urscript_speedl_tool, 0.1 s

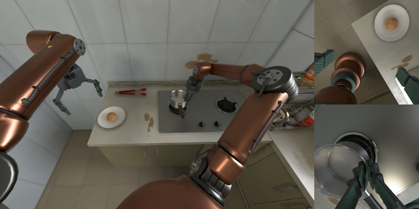R 220 659 637, -12 99 5, 87 13 -47, 6. L -328 428 387, 0 100 0, 69 0 72, 138. Camera 780, 0 75 67, 100 0 0

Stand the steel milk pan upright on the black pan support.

speedl(in_tool([-0.005, 0.000, 0.004, 0.00, 0.00, 0.00]), a=5) # right
rq_move(255) # right
speedl(in_tool([0.001, -0.001, 0.000, 0.00, 0.00, 0.00]), a=5) # left
rq_move(0) # left
